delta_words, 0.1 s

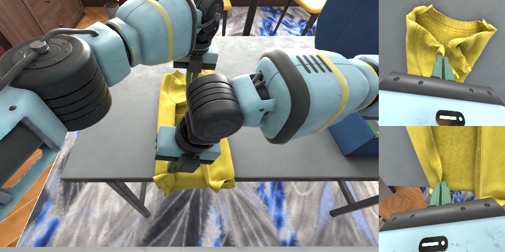R -35 390 167, -33 94 -1, 94 33 6, 2. L 4 381 426, -11 99 -1, 99 11 6, 3. Base. Head 0 54. Camera 416, 0 81 58, 100 0 0

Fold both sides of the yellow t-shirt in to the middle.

R right 6 open 1 L right 6 up 2 near 1 tipright 1 close 2 B500500500 E500499
